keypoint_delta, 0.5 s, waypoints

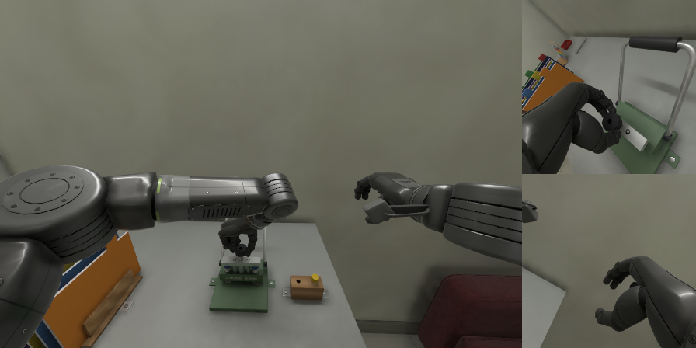R 242 215 349, 4 83 56, 4 -56 83, 42, tips 15 18 124, 24 76 125, 6 75 125, -10 40 66, -21 39 60. L -56 358 368, -1 100 -1, 87 0 -49, 26, tips 15 -27 124, 24 -67 125, 6 -68 125, -11 -42 56, -22 -42 51. Base. Camera 488, 0 36 93, 100 1 0

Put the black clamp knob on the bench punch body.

R500500500500502496500497503t500500500i500500500m500500500r500500500l500500500 L499504499487500507512500493t502484496i499508498m500507498r500500500l501501501 B500500500
